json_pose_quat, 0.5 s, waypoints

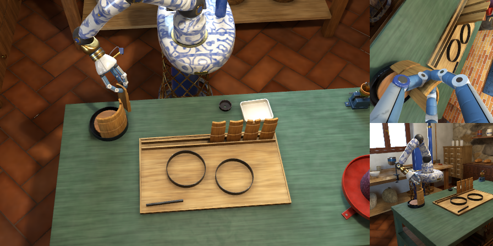R 309 -291 184, 48 53 -70, 81 3 58, 2, tips 0 -6 146, 6 2 145, -12 8 147. Base. Camera 1311 -118 1442, -54 4 -84, 8 100 0
{"arm": {"position": [0.309, -0.291, 0.184], "rotation": [0.022, 0.579, 0.719, 0.385], "gripper": 0.002, "thumb": [0.000, -0.006, 0.146], "index": [0.006, 0.002, 0.145], "middle": [-0.012, 0.008, 0.147]}, "base": [0.000, 0.000, 0.000]}

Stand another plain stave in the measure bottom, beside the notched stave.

{"arm": {"position": [0.306, -0.329, 0.173], "rotation": [-0.015, 0.510, 0.771, 0.381], "gripper": 0.007, "thumb": [0.000, 0.009, 0.136], "index": [-0.013, -0.007, 0.132], "middle": [0.010, -0.006, 0.131]}}
